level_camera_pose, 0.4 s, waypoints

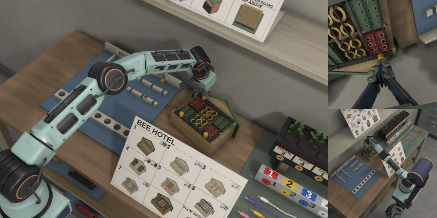R 277 1067 964, 29 91 28, -70 0 71, 0. Base. Camera 1201, 7 78 63, 100 -9 0
R569767491529591528430500571000 B500500500

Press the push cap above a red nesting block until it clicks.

R564761496527592529428500569023
